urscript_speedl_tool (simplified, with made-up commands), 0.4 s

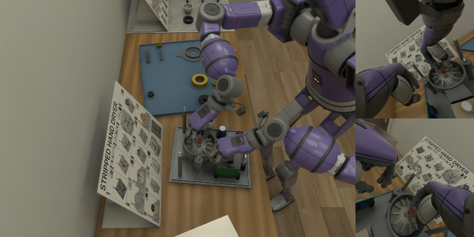R 68 910 651, 0 100 0, -91 0 -42, 23, tips 15 29 124, 24 65 125, 7 68 126, -10 40 66. L 126 893 552, -26 97 -2, 96 26 11, 12, tips 15 -33 124, 23 -60 125, 6 -60 126, -10 -40 66. Base. Camera 1027, -1 78 63, 100 1 0

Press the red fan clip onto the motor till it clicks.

right: speedl(in_tool([0.000, 0.000, 0.024, 0.00, 0.00, 0.00]), a=5)
right: rq_move(195)
right: set_thumb([0.000, 0.000, 0.000])
right: set_index([0.000, 0.000, 0.000])
right: set_middle([0.000, 0.000, 0.000])
right: set_ring([0.000, 0.000, 0.000])
left: speedl(in_tool([0.000, 0.000, 0.000, 0.00, 0.00, 0.00]), a=5)
left: rq_move(224)
left: set_thumb([0.000, 0.000, 0.000])
left: set_index([0.000, 0.000, 0.000])
left: set_middle([0.000, 0.000, 0.000])
left: set_ring([0.000, 0.000, 0.000])
set_base([0.000, 0.000, 0.000])
